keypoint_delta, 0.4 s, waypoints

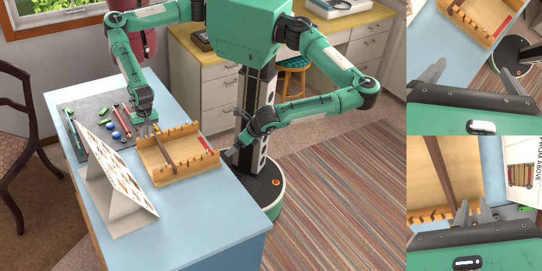R -247 1140 1331, -5 100 -3, -90 -5 -43, 22. L 130 1030 1154, -43 85 31, 57 -1 82, 110. Base. Camera 1267, 0 65 76, 100 0 0

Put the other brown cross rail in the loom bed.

R368499560476501489477493489 L500500500500501500500501500
